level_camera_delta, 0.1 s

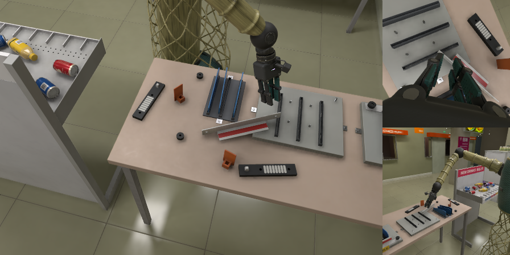R 292 861 717, 24 90 -36, -82 -1 -57, 24. Base. Camera 990, 0 83 56, 100 -1 0

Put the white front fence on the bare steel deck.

R484504491509533505500 B500500500
